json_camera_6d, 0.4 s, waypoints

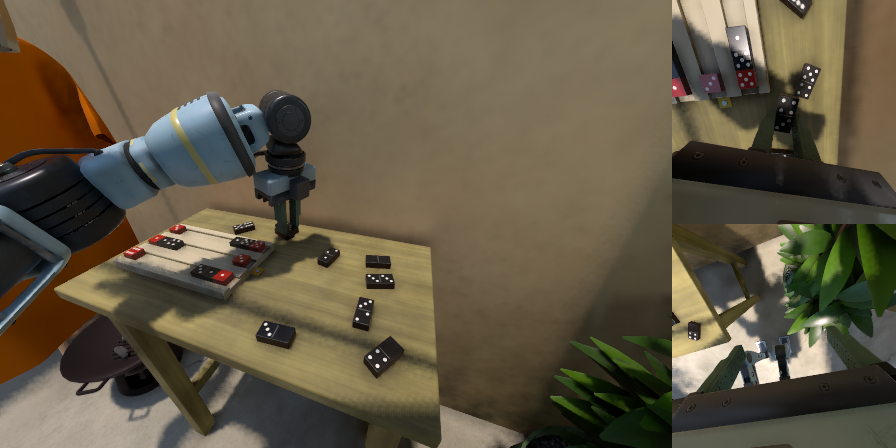R 290 74 118, 0 87 50, 92 19 -33, 110. L -100 0 474, -9 82 56, 61 -40 68, 23. Base. Camera 297, 0 -87 -50
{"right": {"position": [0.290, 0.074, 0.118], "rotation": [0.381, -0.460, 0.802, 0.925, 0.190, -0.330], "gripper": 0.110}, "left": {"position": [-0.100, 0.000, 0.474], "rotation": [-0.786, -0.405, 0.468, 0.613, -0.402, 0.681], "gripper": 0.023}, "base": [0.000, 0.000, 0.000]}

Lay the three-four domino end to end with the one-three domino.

{"right": {"position": [0.290, 0.074, 0.118], "rotation": [0.381, -0.460, 0.802, 0.925, 0.190, -0.330], "gripper": 0.110}, "left": {"position": [-0.221, 0.031, 0.418], "rotation": [-0.896, -0.318, 0.310, 0.430, -0.451, 0.782], "gripper": 0.000}, "base": [0.000, 0.000, 0.000]}
